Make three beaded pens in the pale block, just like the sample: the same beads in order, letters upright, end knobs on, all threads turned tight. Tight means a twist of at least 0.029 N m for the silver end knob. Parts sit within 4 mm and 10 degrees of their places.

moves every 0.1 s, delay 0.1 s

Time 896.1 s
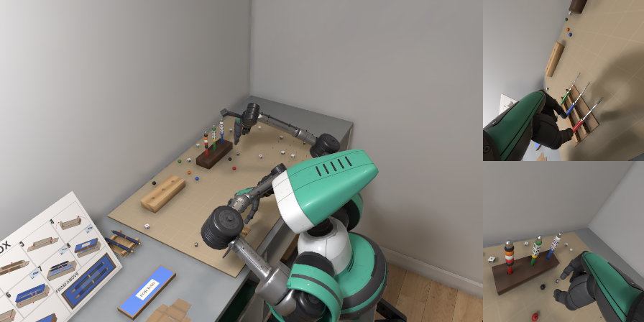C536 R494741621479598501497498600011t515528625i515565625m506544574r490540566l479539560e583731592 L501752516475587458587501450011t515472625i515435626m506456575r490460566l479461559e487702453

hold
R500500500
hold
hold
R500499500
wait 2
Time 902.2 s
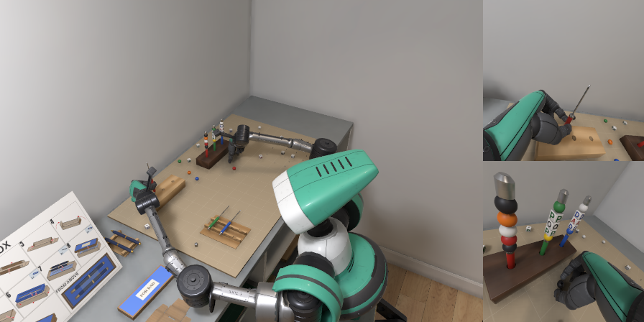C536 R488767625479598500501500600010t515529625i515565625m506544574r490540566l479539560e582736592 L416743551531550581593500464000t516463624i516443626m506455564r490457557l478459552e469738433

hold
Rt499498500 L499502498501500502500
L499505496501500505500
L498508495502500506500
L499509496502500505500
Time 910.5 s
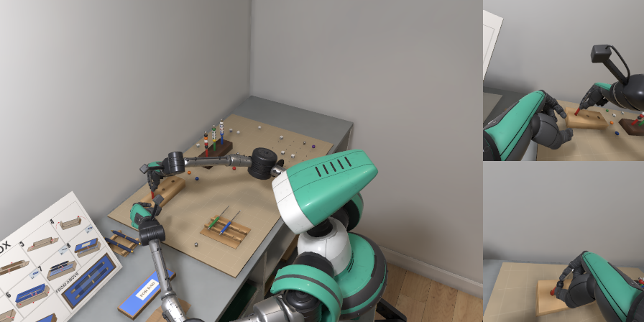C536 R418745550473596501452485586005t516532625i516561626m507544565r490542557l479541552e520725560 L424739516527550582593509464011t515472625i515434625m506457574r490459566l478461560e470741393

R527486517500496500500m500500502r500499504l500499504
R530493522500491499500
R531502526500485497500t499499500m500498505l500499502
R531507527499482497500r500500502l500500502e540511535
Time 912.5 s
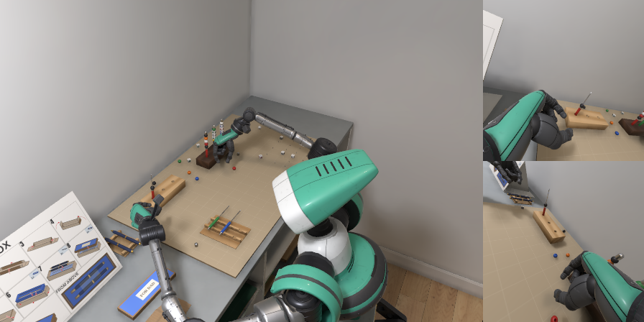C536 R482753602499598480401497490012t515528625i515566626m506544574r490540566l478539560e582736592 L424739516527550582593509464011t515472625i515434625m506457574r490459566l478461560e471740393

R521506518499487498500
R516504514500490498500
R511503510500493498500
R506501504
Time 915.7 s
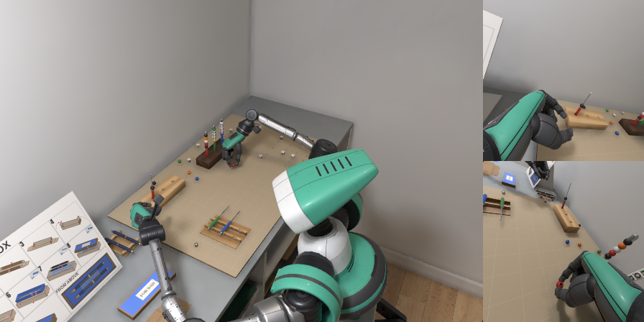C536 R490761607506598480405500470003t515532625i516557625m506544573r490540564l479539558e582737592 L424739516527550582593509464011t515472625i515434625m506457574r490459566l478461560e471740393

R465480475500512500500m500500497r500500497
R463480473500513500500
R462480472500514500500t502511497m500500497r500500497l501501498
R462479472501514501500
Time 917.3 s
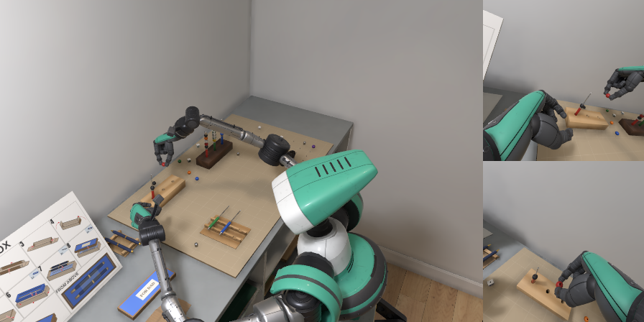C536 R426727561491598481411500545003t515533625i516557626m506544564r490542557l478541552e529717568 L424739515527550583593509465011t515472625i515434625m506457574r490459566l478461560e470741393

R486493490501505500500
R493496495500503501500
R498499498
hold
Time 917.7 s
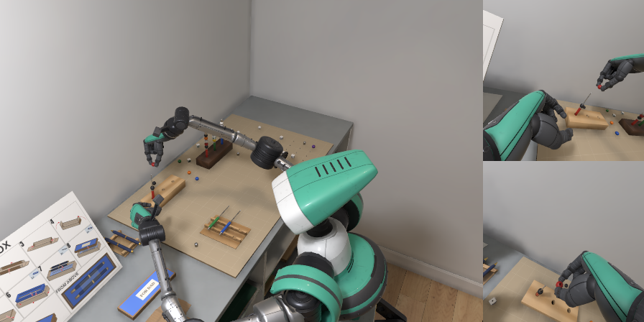C536 R420723556489598482414500552003t515533625i516557626m506544564r490542557l478541552e523713559 L424739515527550583593509464011t515472625i515434625m506457574r490459566l478461560e470741393

hold
hold
R498503492e500498499
R496506484499500499500
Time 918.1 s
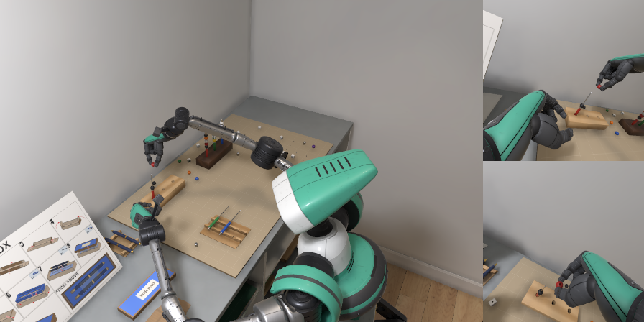C536 R419723556489598482414500552003t515533625i516557626m506544564r490542557l478541552e523713559 L424739516527550582593509464011t515472625i515434625m506457574r490459566l478461560e470741393

R497508485
R498510490
R499510496
R499509499
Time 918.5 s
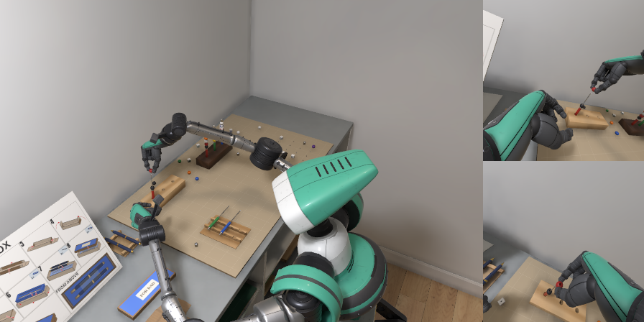C536 R418727551490598481414501552003t515533625i516557626m506544564r490542557l478541552e522714558 L424739515527550583593509464011t515472625i515434625m506457574r490459566l478461560e470741393

R499512500
R499517500
R499522501
R499524502
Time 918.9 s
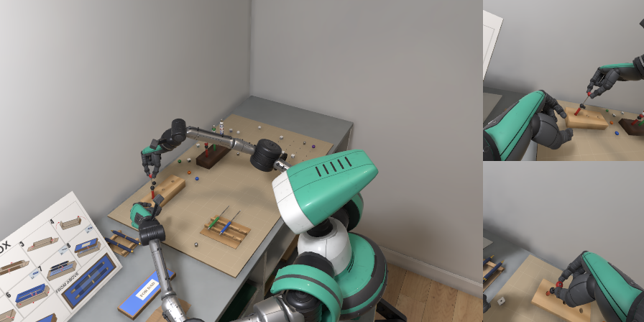C536 R417733550490598481414501552003t515533625i516557626m506544564r490542557l478541552e522717560 L424739516527550582593509464011t515472625i515434625m506457574r490459566l478461560e470741393

R499521501
R499515500
R500508499
hold
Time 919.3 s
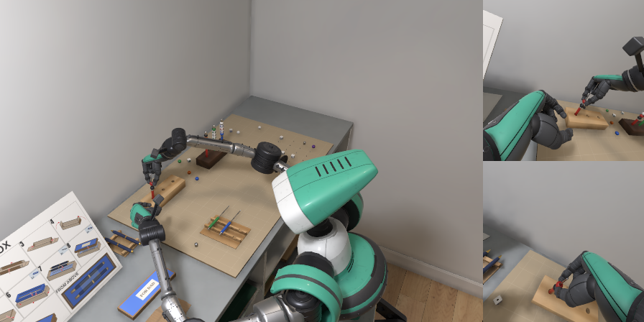C536 R417742551490598481414501552003t515533625i516557626m506544564r490542557l478541552e523722563 L424739516527550582593509464011t515472625i515434625m506457574r490459566l478461560e470741393

hold
hold
Rt501505499i500495499
R500499500t499500500i500499500
Rt500499500i500501500
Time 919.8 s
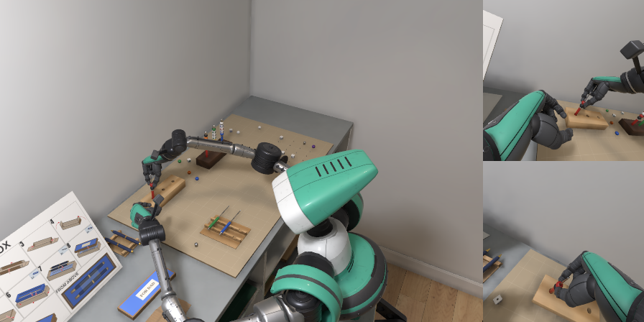C536 R417743551490598481414501552003t515533625i516557627m506544564r490542557l478541552e523722563 L424739516527550582593509464011t515472625i515434625m506457574r490459566l478461560e470741393

R501498501t500498500i500501500
R504493506t501498500i500502500
R508487512t501497500i500503500
R514483519500501500500t500494499i499508499m500499503r500500502l500499502e512492511
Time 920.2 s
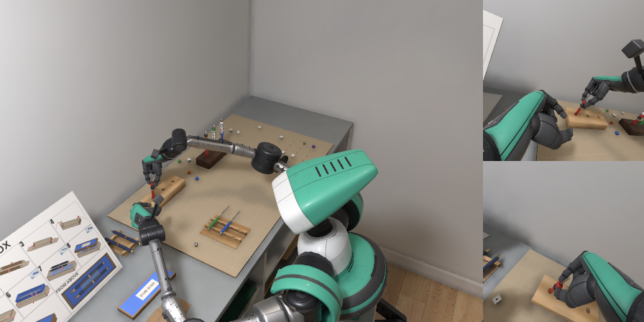C536 R417741552490598481414501552006t515530625i516559627m506544564r490542557l478541552e523722564 L424739516527550582593509464011t515472625i515434625m506457574r490459566l478461560e470741393

R521483525500502501500t500497499i499507499m500498504r500500504l500499504e519493519
R532486529499507502500t499500499i499505499m500500507r500499503
R541492529498511502500m500500505r500500502l501499505
R545494529499513503500i500499500m500500503r500500502l501499503
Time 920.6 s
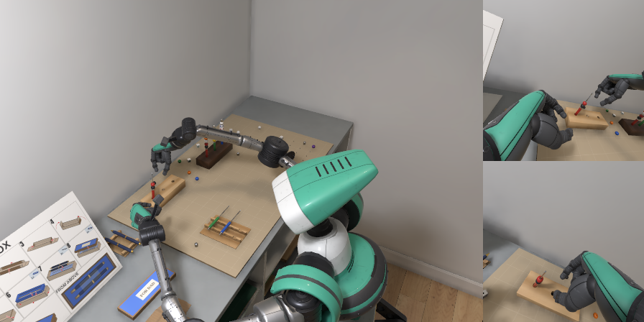C536 R426735562487597482417500556013t515526624i515566626m506542568r490541561l478540556e532720572 L424739515527550583593509464011t515472625i515434625m506457574r490459566l478461560e470741393

R546495529499514503500t500501500i500499500m500500502r500500502l501499503
R545495531499514503500m500500502r500500502e540502523
R543496533498514503500r500500502
R541496536498514503500m500501502r500500502
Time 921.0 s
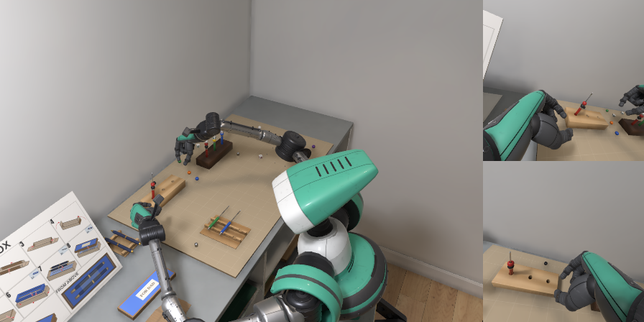C536 R446733575478596484431496572011t515528624i515566626m506543572r490541563l479539559e550722585 L424739516527550582593509464011t515472625i515434625m506457574r490459566l478461560e471741393

R538498539499514503500
R535499541499513503500
R533500542498513502500r500499501
R531499543499514502500
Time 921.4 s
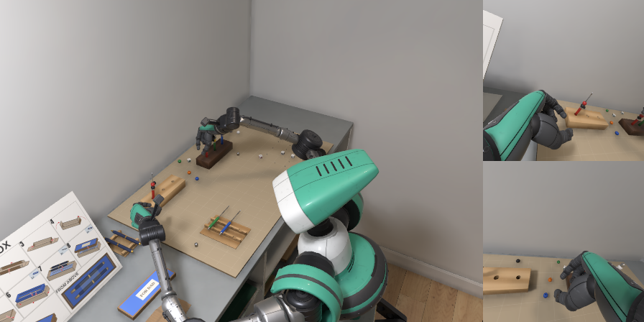C536 R462732592470594487447494585012t515528624i515566626m506543574r490541565l479539560e566726590 L424739516527550582593509464011t515472625i515434625m506457574r490459566l478461560e471740393

R531499544499514503500
R531500544499514504500e528502503
R531500544499514503500
R531500543499513503500
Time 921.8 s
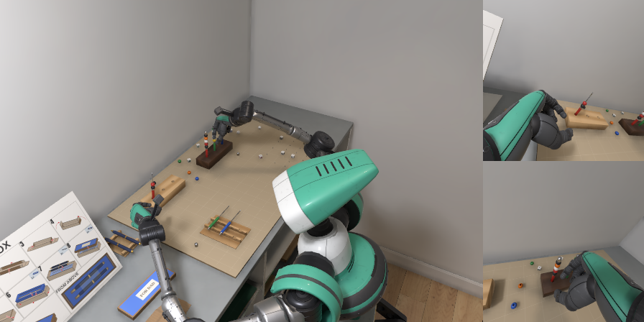C536 R475731611463593492466494594012t515528624i515566626m506544574r490540566l479539560e578728592 L424739516527550582593509464011t515472625i515434625m506457574r490459566l478461560e471741393

R530501543499514503500
R528504544499514503500
R526508545499514504500
R522514545499514504500
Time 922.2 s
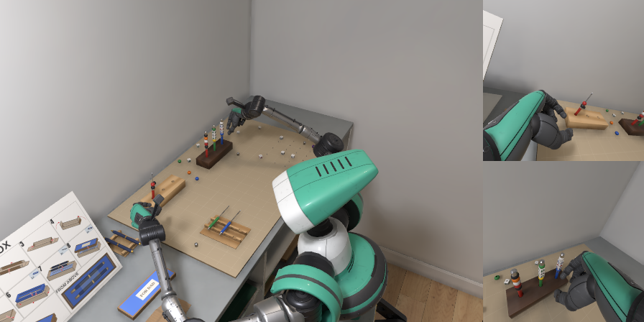C536 R488732631458591499487495599012t515528624i515566626m506544574r490540566l479539560e587730592 L424739516527550582593509464011t515472625i515434625m506457574r490459566l478461560e470741393

R519519546500515503500
R514524544500515503500
R511527543499514504500
R509528542499514504500
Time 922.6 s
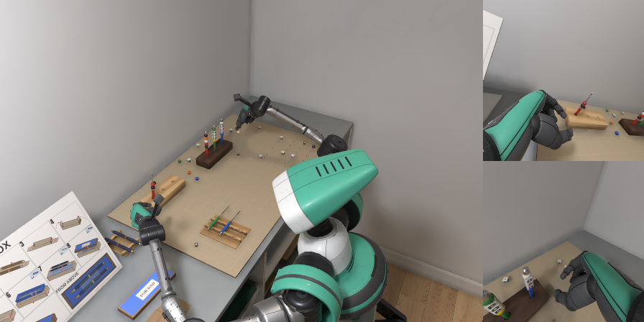C536 R496740651453588507509496600012t515528624i515566626m506544574r490540566l479539560e590732592 L424739516527550582593509464011t515472625i515434625m506457574r490459566l478461560e470741393

R509528540500513503500
R507525535500512503500
R505521529500510503500e491499501
R504516522500508502500
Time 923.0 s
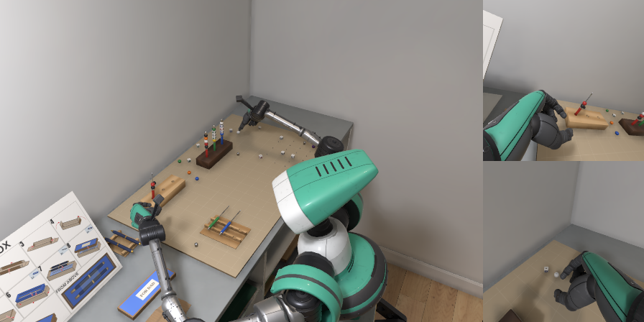C536 R500752669451586515528499596012t515528624i515566626m506544574r490540566l479539560e587734592 L424739516527550582593509464011t515472625i515434625m506457574r490459566l478461560e470741393

R503510516500506502500
R501506508
R500501502
hold
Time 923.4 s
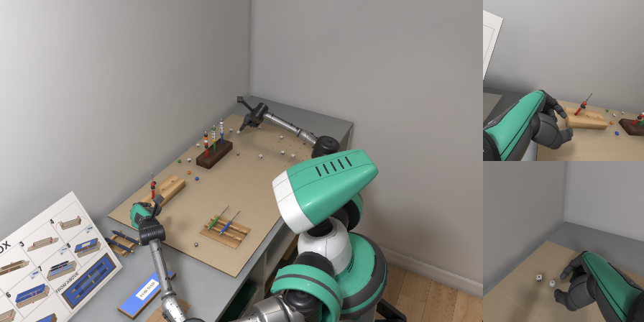C536 R502757676450585519536500593012t515528624i515566626m506544574r490540566l479539560e584734592 L424739516527550582593509464011t515472625i515434625m506457574r490459566l478461560e471741393

hold
hold
R495505506
R491511511
R490516511
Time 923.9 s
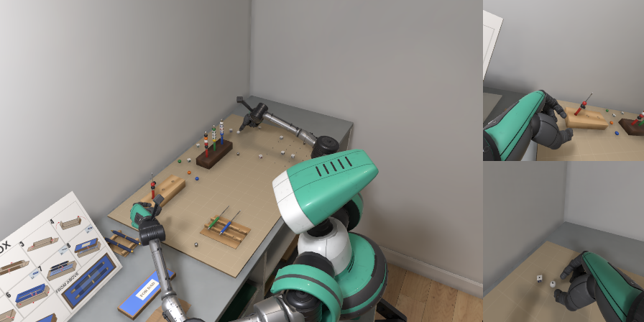C536 R501758677450585519536500593012t515528624i515566626m506544574r490540566l479539560e582734592 L424739516527550582593509464011t515472625i515434625m506457574r490459566l478461560e471741393

R492516509
R495513505
R498510501
R499505500
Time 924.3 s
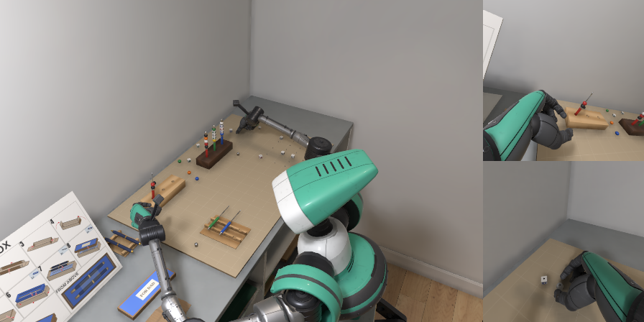C536 R497765681450585519536500593012t515528624i515566626m506544574r490540566l479539560e576735592 L424739516527550582593509464011t515472625i515434625m506457574r490459566l478461560e471741393

hold
hold
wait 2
R501500500t500504500i500494500
R501501500
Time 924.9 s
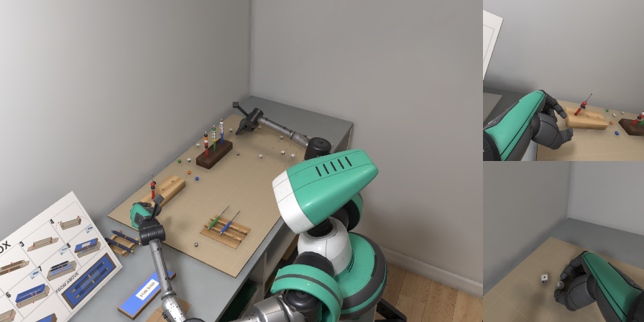C536 R497766681450585519536500593012t515528624i515566626m506544574r490540566l479539560e576735592 L424739516527550582593509464011t515472625i515434625m506457574r490459566l478461560e471741393

Rt500504500i500493500
Rt500504500i501493500
R500500500t500504500i501493500
R500499500t500503499i501496498
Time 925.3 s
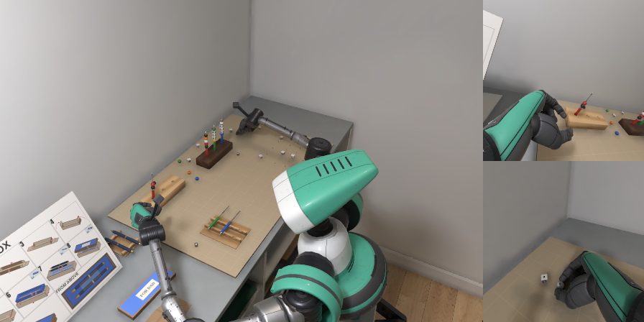C536 R497767681450585519536500593005t515531624i516559626m506544574r490540566l479539560e576735592 L424739516527550582593509464011t515472625i515434625m506457574r490459566l478461560e471741393

R500491499t500507498i501492497m500500498r500500498l500500498
R499483496m500500497r500500497
R497479485t501510498i501492498l501500497
R495479472500499500500t502509498m500500497r500500497
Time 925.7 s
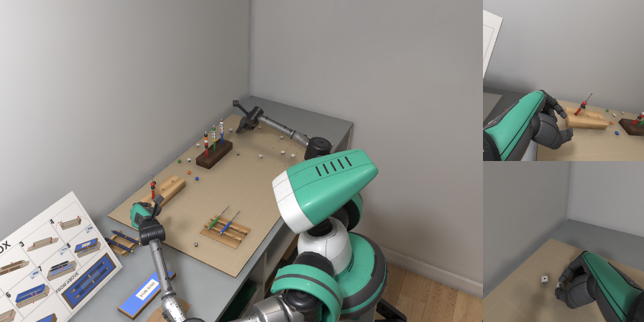C536 R497763681450585519536500593004t514532624i516557626m506544572r490540564l479539558e576735592 L424739516527550582593509464011t515472625i515434625m506457574r490459566l478461560e471741393

R493479462m500500497r500500497l501501497
R492480456500498500500m500500497
R491480452m500500497r500500497l500500498
R490480451500498500500m500500497r500501498l500500498
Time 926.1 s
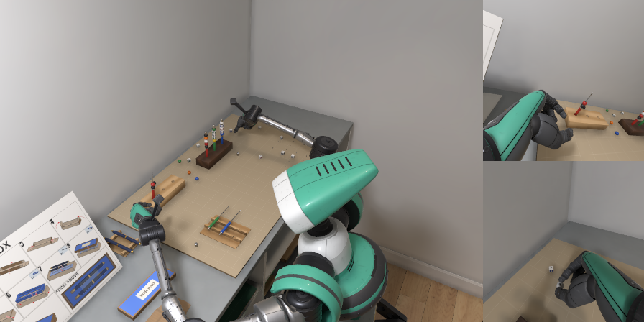C536 R494754665450585519535500594003t514533625i516557626m507544569r490540561l479540555e583734592 L424739516527550582593509464011t515472625i515434625m506457574r490459566l478461560e471741393

R489480451
R489480451499498499500m500500497r500501498l500501498e499494500
R485482452499498499500e493493500
R481484452499498500500e487494500
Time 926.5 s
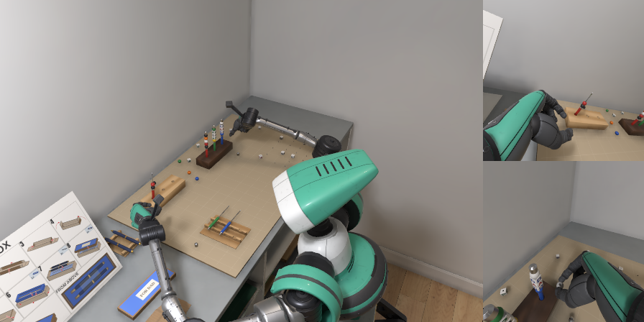C536 R489746644450585518533499595003t514533625i516557626m507544566r490541559l479540553e585732592 L424739516527550582593509464011t515472625i515434625m506457574r490459566l478461560e471740393

R476487453499498500500t502508498r500502499e480494500
R473488455499498500500
R471490456499498499500
R469490457500497499500
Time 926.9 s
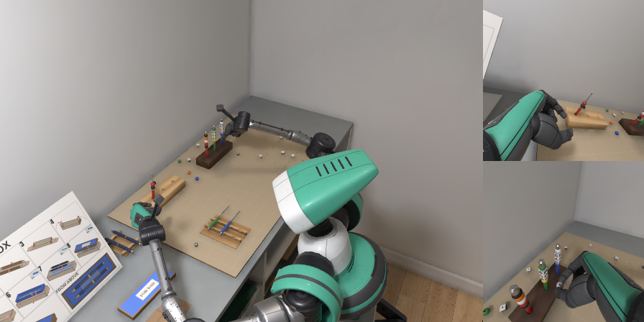C536 R480740624449585516530500595003t515532625i516557626m507544564r490542557l478541552e577730592 L424739516527550582593509464011t515472625i515434625m506457574r490459566l478461560e470741393

R468491458
R468491458500498500500e464490491
R468491458e466490489
R469491458499498500500e464490486
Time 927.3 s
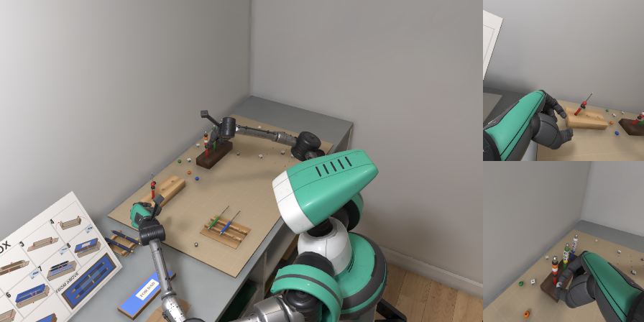C536 R466736606450585515527499596003t515532625i516557626m507544564r490543557l478541552e561726589 L424739516527550582593509464011t515472625i515434625m506457574r490459566l478461560e470741393

R469491458e463490483
R469491458500498501500e464491481
R468491458e465491478
R468490459500498501500
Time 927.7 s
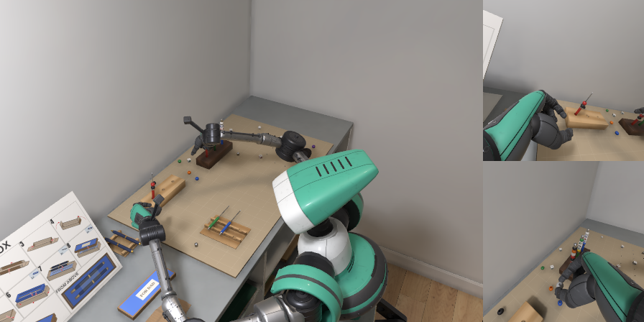C536 R452732587449585513525500597003t515532625i516557626m507544564r490543557l478541552e545722582 L424739516527550582593509464011t515472625i515434625m506457574r490459566l478461560e470741393

R469490458500498500500
R470491458500498500500
R470491459500498500500
R470492461500498501500t503509497e472490464
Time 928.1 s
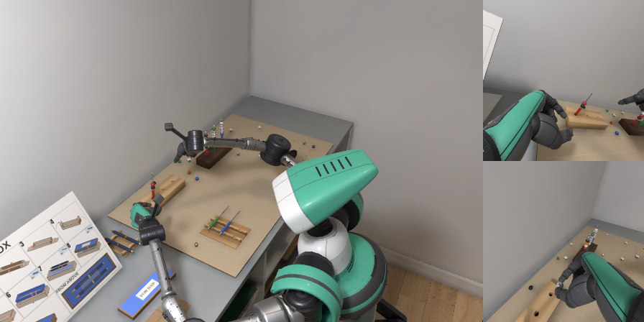C536 R438728569449585512522500597003t515532625i516557626m507544564r490543557l478541552e530718570 L424739516527550582593509464011t515472625i515434625m506457574r490459566l478461560e471741393

R474492465e478490466
R479493470501499501500e483491469
R484495477
R488496484500499500500t501508498
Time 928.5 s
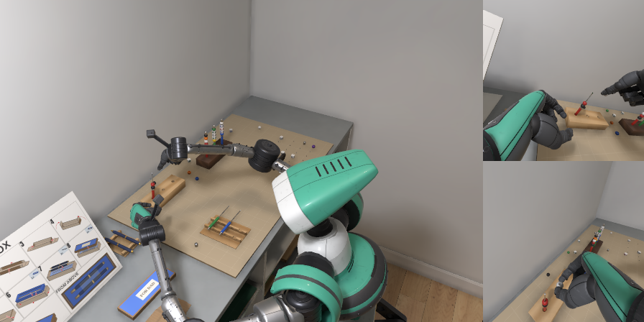C536 R426725553449585511520500598003t516533624i516557626m507544564r490543557l478541552e520714555 L424739516527550582593509464011t515472625i515434625m506457574r490459566l478461560e470741393

R494497492
R499499498500499501500
hold
hold
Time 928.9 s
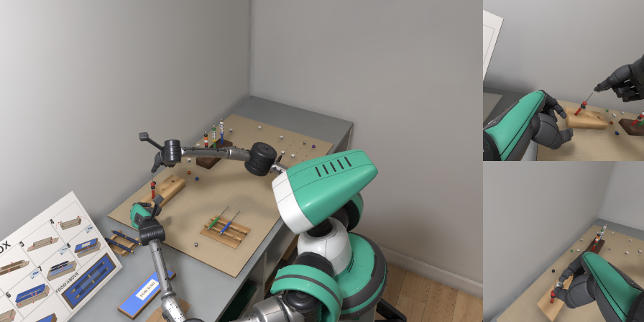C536 R423724549448585510519500598003t516533624i516557626m507544564r490543557l478541552e517713549 L424739515527550582593509464011t515472625i515434625m506457574r490459566l478461560e470741393

R500499500
hold
hold
hold
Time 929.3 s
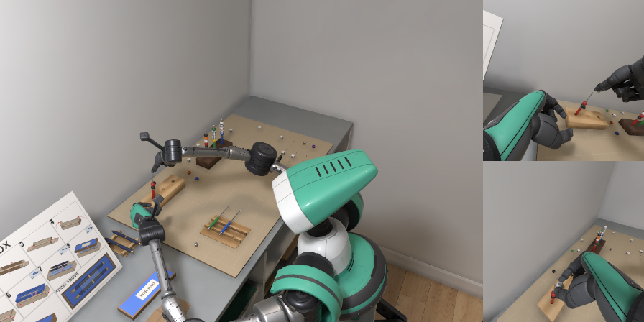C536 R423724549448585510519500598003t516533624i516557626m507544564r490543557l478541552e517713550 L424739516527550582593509464011t515472625i515434625m506457574r490459566l478461560e470741393

R495504504
R489509508
R491511506
R496510502
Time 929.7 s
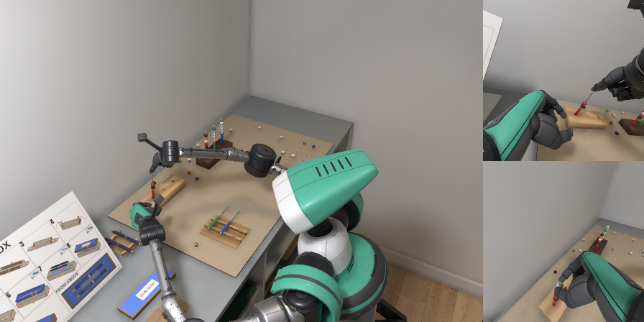C536 R420727551448585510519500598003t516533624i516557626m507544564r490543557l478541552e516714549 L424739516527550582593509464011t515472625i515434625m506457574r490459566l478461560e470741393

R499509500
R500511499
R499516499
R498520500
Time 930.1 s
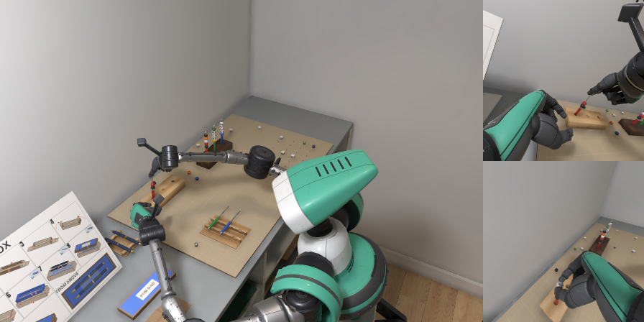C536 R419731551448585510519500598003t516533624i516557626m507544564r490543557l478541552e516717549 L424739516527550582593509464011t515472625i515434625m506457574r490459566l478461560e470741393

R498519500t500508498
R499515499
R500508499
hold
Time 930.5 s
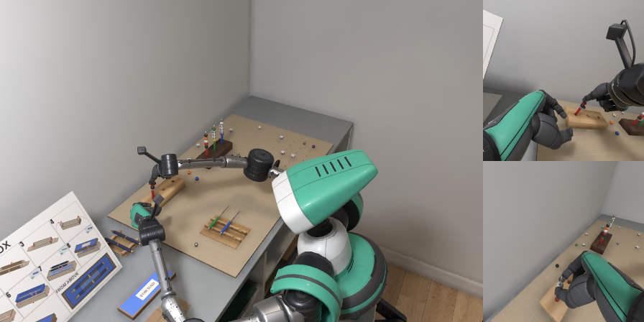C536 R418739551448585510519500598003t515533624i516557626m507544564r490543557l478541552e516721551 L424739516527550582593509464011t515472625i515434625m506457574r490459566l478461560e470741393

hold
hold
Rt500504499i500496499
Rt499500500i500499500
Rt500499500i500501500
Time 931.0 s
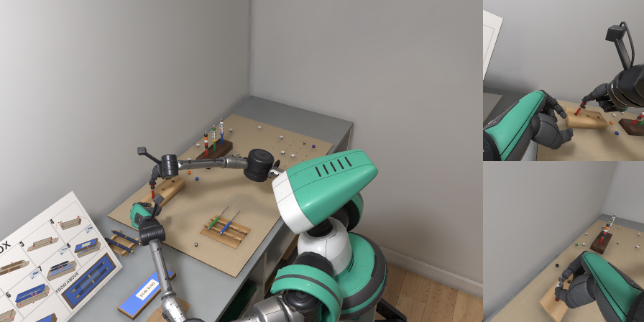C536 R419739551448585510519500598003t515532624i516558626m507544564r490543557l478541552e516721551 L424739516527550582593509464011t515472625i515434625m506457574r490459566l478461560e470741393

R501499500t500498500i500501500
R506494499t501498500i500502500
R513488498t500497500i499503500e505493508
R522485499t500495500i499508499m500499503r500499502l500500502e511491516
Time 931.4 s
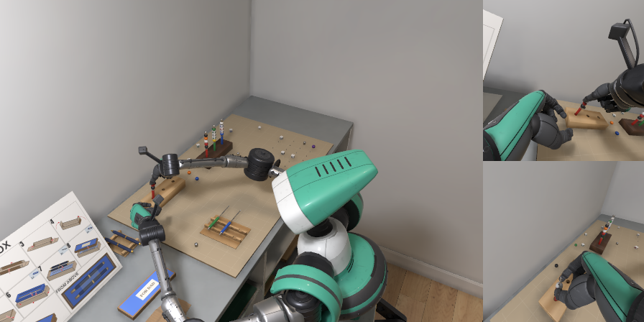C536 R419739551448585510519500598006t515530624i516559626m507544564r490543557l478541552e516721552 L424739516527550582593509464011t515472625i515434625m506457574r490459566l478461560e470741393

R528487503500501500500t499497500i499506499m500499505r500500504l500499503
R527501518500503499500t499500500m500500504r500498506
R522515533500504499500t500502500i500501500m500500502r500500504l501498503
R520522541499505499500m500500502l501498503
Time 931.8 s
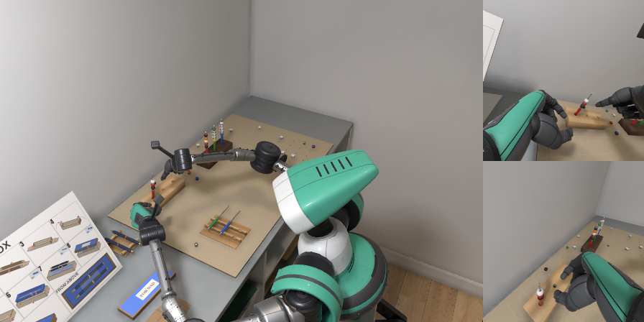C536 R431736556448585512522499598012t515527625i515566626m507543569r490541562l478540555e522720561 L424739515527550583593509464011t515472625i515434625m506457574r490459566l478461560e471741393

R521523541499505500500r500500502e523512529
R521522540500505500500m500500502l500500502e525512527
R521522540500504499500m500500502e524511524
R520522540500504499500m499500502r500499501e524511521
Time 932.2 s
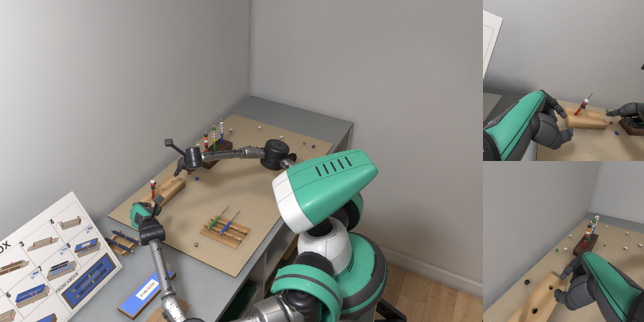C536 R440746574449585515529500596011t515528624i515566626m507543570r490541564l479538558e532725573 L424739516527550582593509464011t515472625i515434625m506457574r490459566l478461560e470741393

R519521538500505500500m499500502r500499501l500501501e523511518
R517518533500504500500m500500502e521509515
R514516528500503499500r500500501e516508511
R510512521500503500500m500501502e513505508
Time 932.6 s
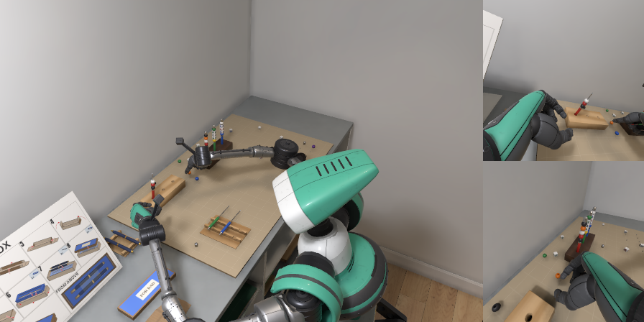C536 R448755589450585518534500594011t515528624i515566626m506543573r490540565l479539559e542730581 L424739516527550582593509464011t515472625i515434625m506457574r490459566l478461560e471740393

R508508515
R505504508
hold
hold
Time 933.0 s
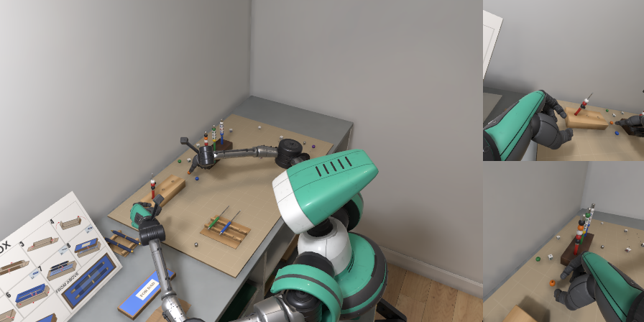C536 R451758595451585519536500593011t515529624i515566626m506544574r490541566l479539559e546732584 L424739516527550582593509464011t515472625i515434625m506457574r490459566l478461560e471741393

hold
hold
R495504506
R491510512
R490515512
